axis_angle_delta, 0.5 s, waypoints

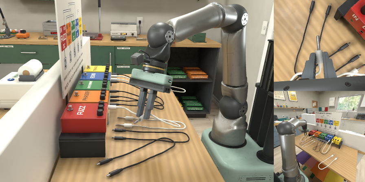R 466 316 104, 21 28 -94, 80 -59 0, 13. Camera 536 941 409, -7 -93 -35, -100 7 3

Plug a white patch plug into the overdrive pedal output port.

position: 2.6 -16.6 1.0; rotation: 0.00 0.00 -1.00 32.6; gripper: 0.0
